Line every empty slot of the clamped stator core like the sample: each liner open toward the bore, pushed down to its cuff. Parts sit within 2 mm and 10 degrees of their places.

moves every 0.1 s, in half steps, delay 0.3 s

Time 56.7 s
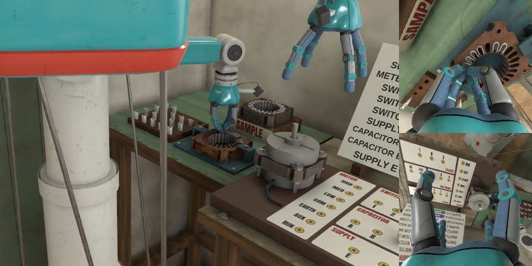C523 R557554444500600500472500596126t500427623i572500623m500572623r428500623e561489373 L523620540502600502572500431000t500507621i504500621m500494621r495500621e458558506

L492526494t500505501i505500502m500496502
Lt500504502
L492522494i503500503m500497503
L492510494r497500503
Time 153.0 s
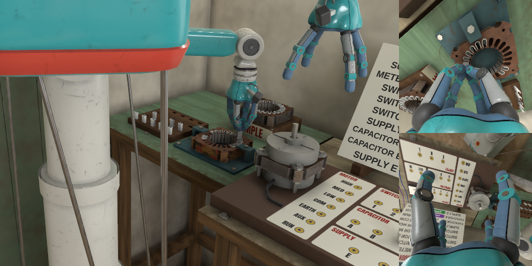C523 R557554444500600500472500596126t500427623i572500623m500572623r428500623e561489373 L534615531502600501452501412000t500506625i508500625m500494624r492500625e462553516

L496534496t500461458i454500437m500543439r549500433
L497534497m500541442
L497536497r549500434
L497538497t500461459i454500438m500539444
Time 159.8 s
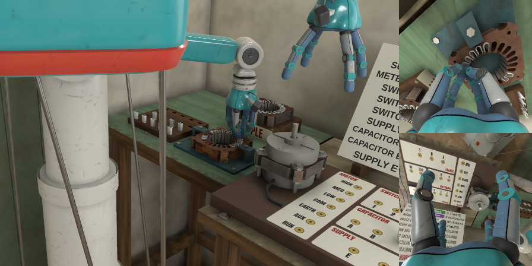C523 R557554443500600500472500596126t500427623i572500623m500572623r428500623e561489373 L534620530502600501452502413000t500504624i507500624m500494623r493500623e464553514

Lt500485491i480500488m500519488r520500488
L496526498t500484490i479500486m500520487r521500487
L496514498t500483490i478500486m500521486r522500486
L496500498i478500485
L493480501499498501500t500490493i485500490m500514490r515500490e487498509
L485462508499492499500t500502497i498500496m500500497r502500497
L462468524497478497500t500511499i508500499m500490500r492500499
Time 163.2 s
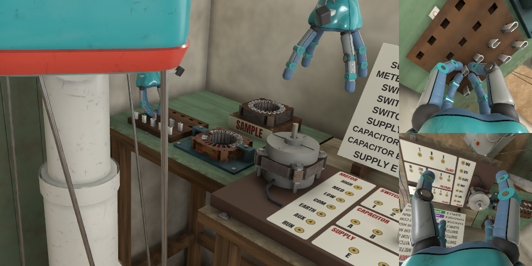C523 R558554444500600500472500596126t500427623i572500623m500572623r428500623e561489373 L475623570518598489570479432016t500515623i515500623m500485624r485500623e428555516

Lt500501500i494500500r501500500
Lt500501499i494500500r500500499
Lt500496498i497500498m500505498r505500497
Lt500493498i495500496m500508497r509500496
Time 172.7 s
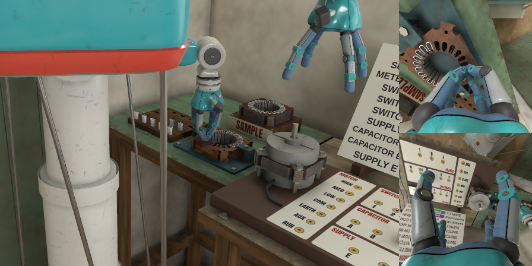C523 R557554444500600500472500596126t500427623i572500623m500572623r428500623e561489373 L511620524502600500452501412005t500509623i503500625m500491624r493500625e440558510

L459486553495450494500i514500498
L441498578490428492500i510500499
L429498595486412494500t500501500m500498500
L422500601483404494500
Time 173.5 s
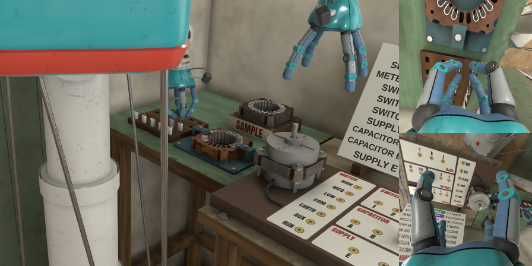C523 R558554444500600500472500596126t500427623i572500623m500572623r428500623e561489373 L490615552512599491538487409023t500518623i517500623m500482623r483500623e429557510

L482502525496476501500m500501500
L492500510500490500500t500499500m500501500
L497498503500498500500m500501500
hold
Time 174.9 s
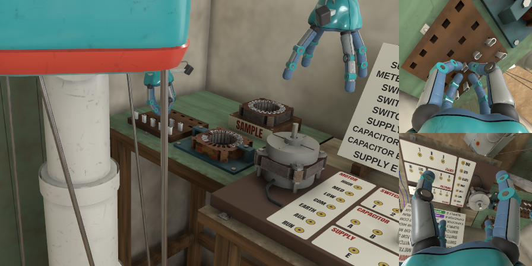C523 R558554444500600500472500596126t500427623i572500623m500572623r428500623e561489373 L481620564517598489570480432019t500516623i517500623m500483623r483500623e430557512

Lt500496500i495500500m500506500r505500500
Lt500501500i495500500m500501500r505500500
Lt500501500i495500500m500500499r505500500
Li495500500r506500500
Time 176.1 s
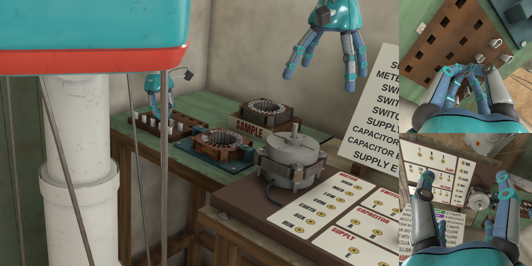C523 R558554444500600500472500596126t500427623i572500623m500572623r428500623e561489373 L481624564517598489571480432011t500513623i508500623m500488623r490500624e431557511

L505450493500506500500
L511452482501514501500
L533470456504536502500
L556488427508558503500
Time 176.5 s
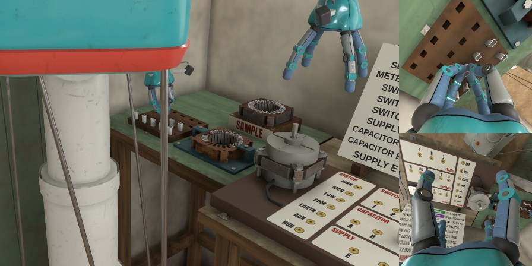C523 R558554444500600500472500596126t500427623i572500623m500572623r428500623e561489373 L482617564517598489570480431010t500512623i508500623m500489623r491500623e429557511

L572496404510576505500
L583498392507588505500
L587498388504594504500
L584498388503592506500
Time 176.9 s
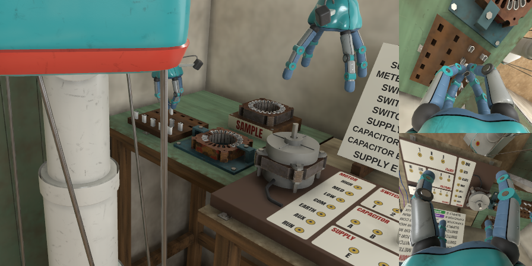C523 R557554444500600500472500596126t500427623i572500623m500572623r428500623e561489373 L489612554513599489551484415010t500512623i508500623m500489623r491500623e430557510

L575496399501582504500
L563496415498568504500
L541502444497546503500
L521506470497524500500
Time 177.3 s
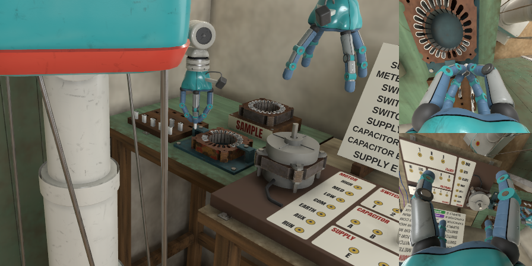C523 R558554444500600500472500596126t500427623i572500623m500572623r428500623e561489373 L507612531501599489487489402010t500512623i508500623m500489623r491500623e439558510

L506508489
L500508497
L499506499
hold
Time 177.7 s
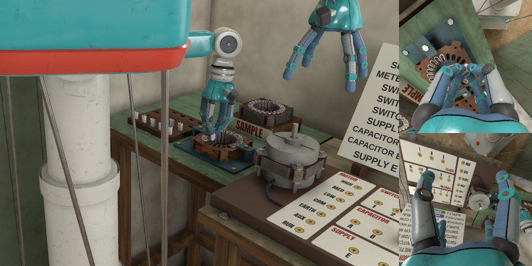C523 R558554444500600500472500596126t500427623i572500623m500572623r428500623e561489373 L516613517494599489452488413010t500512623i508500623m500489623r491500623e448557511

hold
hold
hold
hold
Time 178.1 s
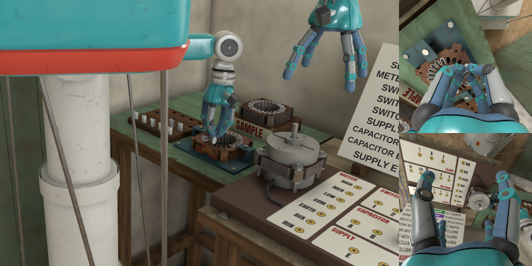C523 R558554444500600500472500596126t500427623i572500623m500572623r428500623e561489373 L517615517495599489452488413010t500512623i508500623m500489623r491500623e448558511

hold
L499500501514494498500t500493496i492500496m501512494r511500494e494500500
L501502501527488497500t500487493i484500491m501519489r519500489
L500504500520490498500t500484490i480500487m501524484r524500484
L500504500507496499500m501523484
L500504500m501523484
L499506499m501523484
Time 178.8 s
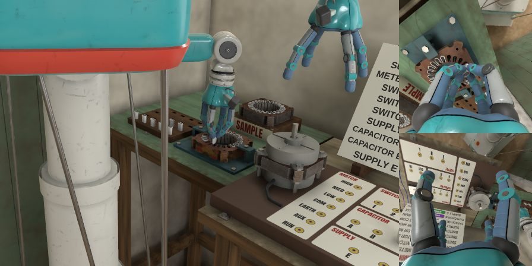C523 R558554444500600500472500596126t500427623i572500623m500572623r428500623e561489373 L517615518496600498456497410009t500512623i507500622m500490623r491500623e447558510

L497512500m501523484
L496518498
L494522500t500484490i480500487m501524483r524501483
L493528501t500482488i478500484m501527480r527501480
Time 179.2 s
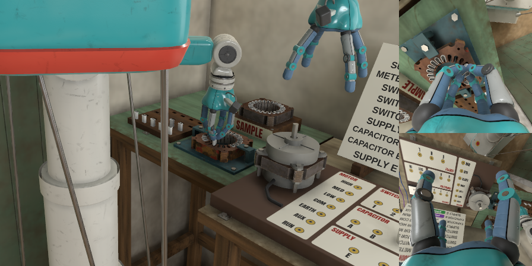C523 R558554444500600500472500596126t500427623i572500623m500572623r428500623e561489373 L517617518497600501458500409008t500511622i506500622m500490622r492500623e447558509

L494524500t500480486i476500482m501529478r529501477
Lt500479485i475500481m501530476r530501475
Lm501530476
Lm501530476r530501476
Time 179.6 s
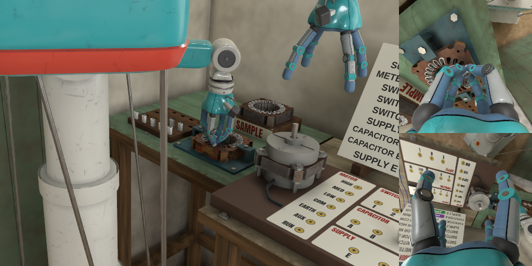C523 R557554444500600500472500596126t500427623i572500623m500572623r428500623e561489373 L517619517497600501457500410007t500511622i506500622m500491622r492500623e447558509

hold
hold
hold
Li476501483m501530476r530501476
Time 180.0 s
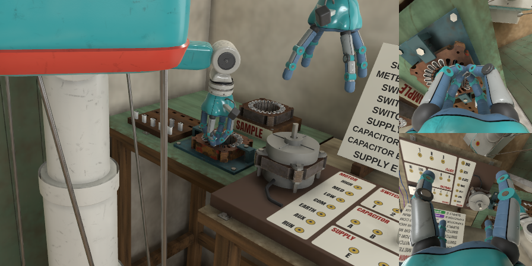C523 R557554444500600500472500596126t500427623i572500623m500572623r428500623e561489373 L517620517497600501457500409007t500511622i506500621m500491622r492500622e447558508

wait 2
L499504501498496507500t500471476i465501467m501539460r539501459
L501498501498494513500t500473479i467500470m501536465r537500464
L501498501498494510500t500490494i487500492m500515491r515500491
Lt500501500i501500500m500499500r499500500
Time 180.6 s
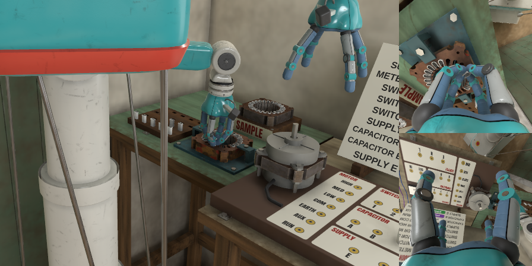C523 R557554444500600500472500596126t500427623i572500623m500572623r428500623e561489373 L517620517497600501458500409007t500511622i506500622m500491622r492500622e447558508

L499496501500500500500t500502500i503500500m500498500r498500500
Lt500503500i503500500m500497500r498500500
hold
Li501500500
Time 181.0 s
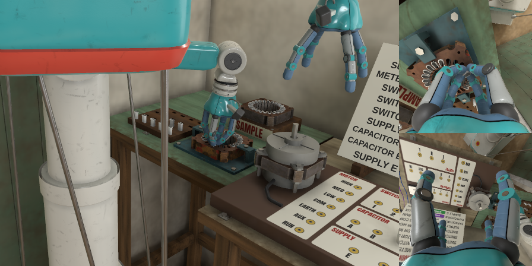C523 R558554444500600500472500596126t500427623i572500623m500572623r428500623e561489373 L517620517491600500461497408010t500512622i507500622m500489622r490500623e451558508

hold
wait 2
L499494499
L499482499499504496500
L496470498500510492500i503500500m500499500r497500500
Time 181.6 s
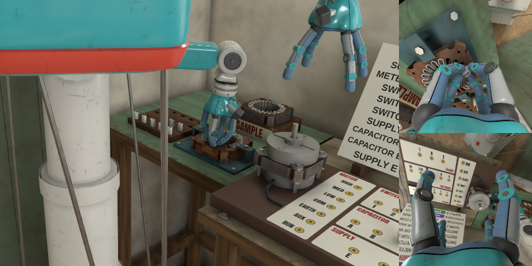C523 R558554444500600500472500596126t500427623i572500623m500572623r428500623e561489373 L517620518491600500461497408014t500515622i509500622m500487622r489500623e451558508

L496470498502514487500r497500499
L494478497501510486500t500498501i498500501m500502501r504500500
L496486498500484492500t500497501i498500501m500503501r504500500
L497494500500454497500t500497501i497500501
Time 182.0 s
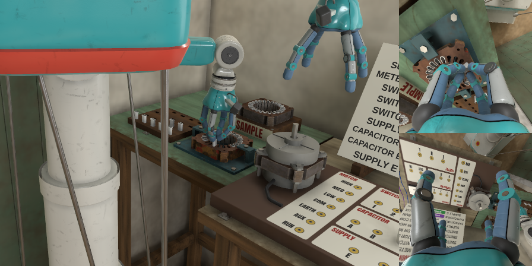C523 R558554444500600500472500596126t500427623i572500623m500572623r428500623e561489373 L517616518495600501456499410015t500515622i510500622m500487622r488500623e448558509

L500498500500430500500t500495500i496500500m500505500r505500500
L500500500500418500500t500495500i495500500m500505500r505500500
L499502499500424500500t500495500i495500500m500505500r505500500
L497504497500438500500t500495500i495500500m500506500r505500500
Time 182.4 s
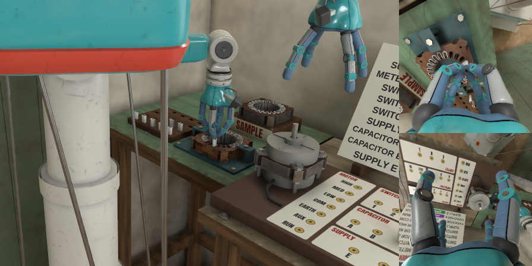C523 R558554444500600500472500596126t500427623i572500623m500572623r428500623e561489373 L517614517501600501482501402009t500512623i509500623m500489623r491500623e445559504

L499504499500464500500t500494499m500506499
L499504499t500496498i494500497m500506497r506500497
L497508500t500493497i491500495m500510495r510500495
L494512500i490500495
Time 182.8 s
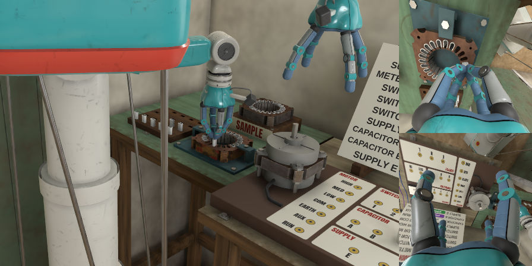C523 R558554444500600500472500596126t500427623i572500623m500572623r428500623e561489373 L517615517501600500526500403004t500509624i507500625m500491625r493500625e447561497

L494516500i491500496
L496522498500500500500
L496528498
L494530500r508500496
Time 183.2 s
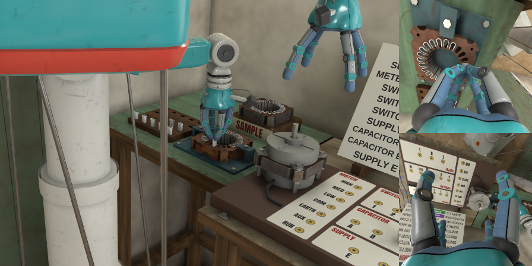C523 R557554444500600500472500596126t500427623i572500623m500572623r428500623e561489373 L517616517501600501527501404002t500508625i506500624m500492624r494500624e447561496

L494530500m500508496
L493528498i492500496
L493526498
L494526500t500494497
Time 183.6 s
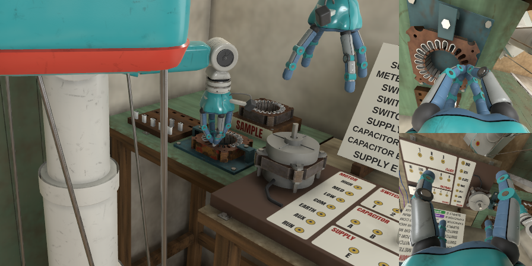C523 R557554444500600500472500596126t500427623i572500623m500572623r428500623e561489373 L517619517502600501528501404002t500508625i506500624m500493624r495500624e447561495

Lr507500496
Lt500495496i493500496
Lm500507496
hold
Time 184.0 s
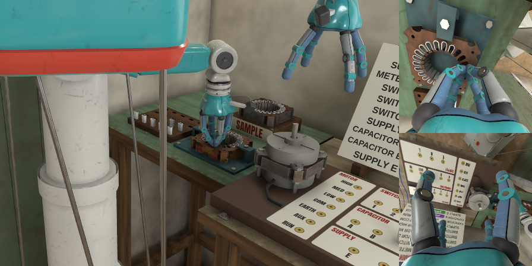C523 R557554444500600500472500596126t500427623i572500623m500572623r428500623e561489373 L517620517502600502528501404002t500508624i505500624m500493624r494500624e447561495

L493522498t500495497
L494510500
L494496500i494500497m500506497r506500497e495500507
L491476502t500499498i498500498m500502498r502500498
L490460509499498499500t500505499i506500499m500495499r494500499
L476468530497488497500t500509499i511500499m500490499r489500499
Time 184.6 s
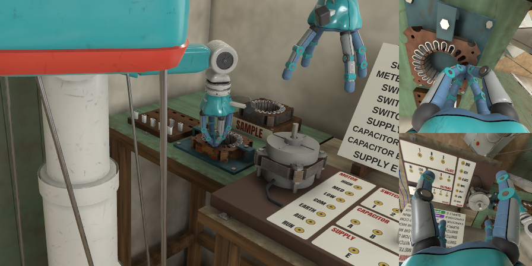C523 R557554444500600500472500596126t500427623i572500623m500572623r428500623e561489373 L517620517502600501528501404002t500508624i506500624m500492624r494500623e447561495

L461486555495480494500t500508500i511500500r489500500
L443496580490472492500
L431500596489464491500
L425500604488460490500i501500500m500499500r499500500
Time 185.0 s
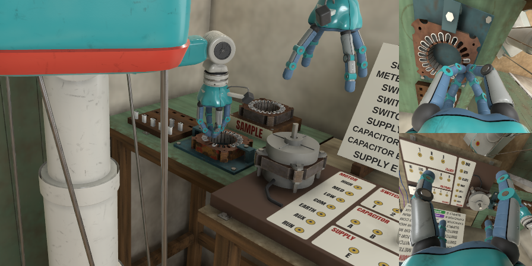C523 R558554444500600500472500596126t500427623i572500623m500572623r428500623e561489373 L514615520502600500531500405010t500512623i509500623m500489623r491500623e444561497

L425500604486462491500
L431504596488466492500t500499500m500501500
L444510578489472494500
L462508551493480495500
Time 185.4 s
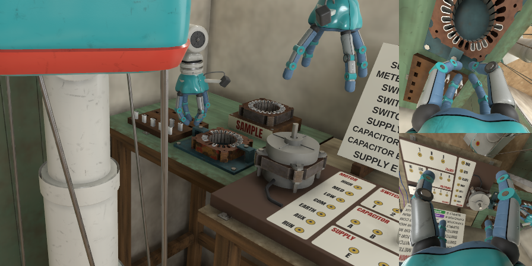C523 R558554444500600500472500596126t500427623i572500623m500572623r428500623e561489373 L501615540509599493554489416022t500517623i517500623m500482623r483500623e436560501

L480504526497490497500i499500500m500501500r501500500
L492502510500496500500
hold
hold
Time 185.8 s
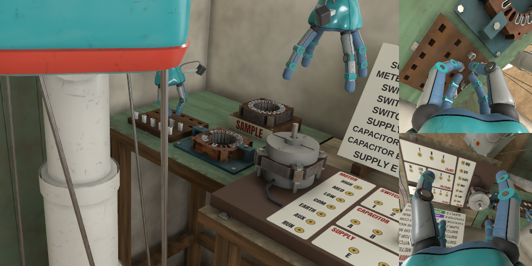C523 R558554444500600500472500596126t500427623i572500623m500572623r428500623e561489373 L489616557516598488569480431020t500516623i517500623m500483623r483500623e433558508

hold
hold
hold
hold
hold
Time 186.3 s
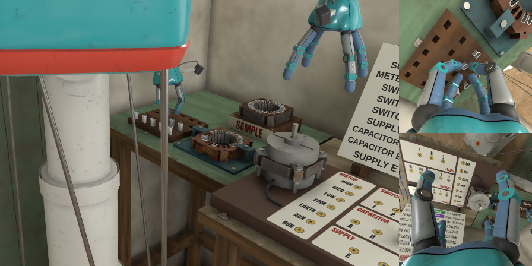C523 R558554444500600500472500596126t500427623i572500623m500572623r428500623e561489373 L488617558516598488570480432020t500516623i516500623m500483623r484500623e433558509

L499516496
L499532496499500499500
L500530497
L499518499
L499508499
hold
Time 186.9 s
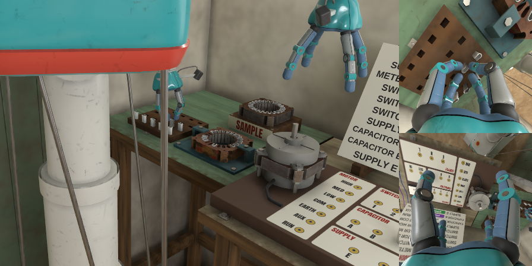C523 R558554444500600500472500596126t500427623i572500623m500572623r428500623e561489373 L488621557517598487570479432020t500516623i516500623m500483623r484500623e434558508

hold
Lt500496500i496500500m500503500r504500500
Li495500500m500504500r505500500
Lt500495500i495500500m500504500
Lt500495500i495500500m500505500r505500500
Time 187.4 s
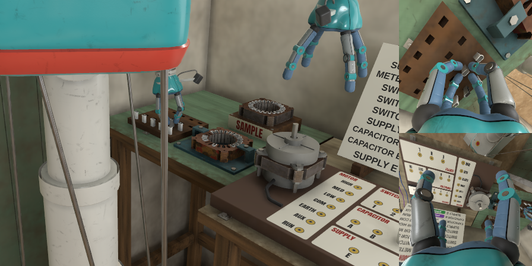C523 R558554444500600500472500596126t500427623i572500623m500572623r428500623e561489373 L488623557517598487570479432020t500516623i516500623m500483623r484500623e434558508

Lt500495500i495500500m500503500r505500500
Lt500501500i495500500m500500499r505500500
Li494500500r505500500
Lt500496498i496500498m500506498r504500498
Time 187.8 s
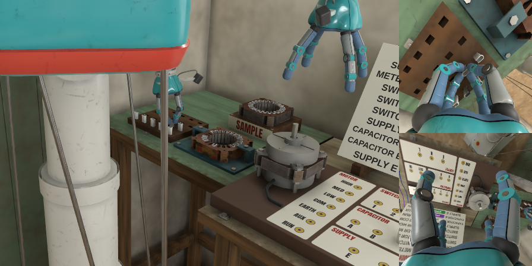C523 R558554444500600500472500596126t500427623i572500623m500572623r428500623e561489373 L488623557517598487570479432012t500512623i512500623m500486623r488500623e434558508

Lt500493497i494500496m500508497r506500496
L499494499
L500488500t500495498
L500472500r505500497
